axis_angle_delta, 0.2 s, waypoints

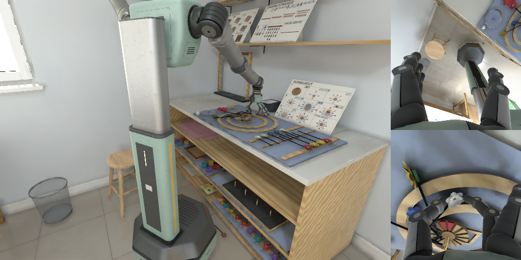R 691 -264 832, -1 4 -100, -8 -100 -3, 30, tips 0 -25 145, 23 102 130, 0 23 147, -23 102 130. L 410 331 1314, 0 0 -100, 0 -100 0, 126, tips 0 76 145, 23 -74 147, 0 -74 147, -23 -74 147. Base. Camera -782 -694 1308, 77 50 -38, 54 -84 -2

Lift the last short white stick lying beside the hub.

right position: 0.0 0.0 0.0; gripper: 1.2; thumb: 0.0 0.4 -0.1; index: 0.0 -0.6 0.5; middle: 0.0 -0.6 -0.2; ring: 0.0 -0.6 0.5
left position: 0.0 0.0 0.0; rotation: 0.83 0.56 0.03 0.1
base: 0.0 0.0 0.0
